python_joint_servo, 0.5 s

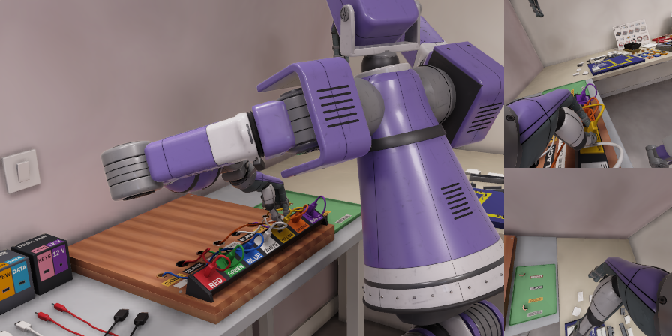R joints 135 27 -98 18 -87 105 -171, 562 -368 437, -44 18 -88, 83 -29 -47, 96, tips 15 -12 123, 21 106 124, 4 106 125, -13 107 122. L joints 84 58 -89 126 86 -41 4, 315 48 109, -29 -19 -94, -45 89 -5, 5, tips 15 -34 125, 16 -61 126, 7 -46 62, -10 -44 55. Torso joints 490. Base. Camera -771 824 645, 80 -52 -29, -55 -83 -5
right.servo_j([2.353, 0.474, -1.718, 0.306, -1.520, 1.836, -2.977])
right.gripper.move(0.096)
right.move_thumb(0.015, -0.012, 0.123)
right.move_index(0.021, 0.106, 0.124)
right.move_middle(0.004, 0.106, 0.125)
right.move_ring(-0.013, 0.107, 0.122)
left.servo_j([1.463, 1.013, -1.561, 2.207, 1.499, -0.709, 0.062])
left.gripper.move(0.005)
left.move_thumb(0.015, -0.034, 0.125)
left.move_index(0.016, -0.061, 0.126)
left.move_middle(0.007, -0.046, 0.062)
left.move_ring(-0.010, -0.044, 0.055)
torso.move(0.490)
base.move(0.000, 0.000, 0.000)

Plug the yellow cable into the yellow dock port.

right.servo_j([2.355, 0.485, -1.716, 0.331, -1.519, 1.836, -2.964])
left.servo_j([1.510, 0.961, -1.597, 2.144, 1.582, -0.764, -0.054])
left.gripper.move(0.000)
left.move_thumb(0.017, -0.048, 0.120)
left.move_index(0.018, -0.047, 0.121)
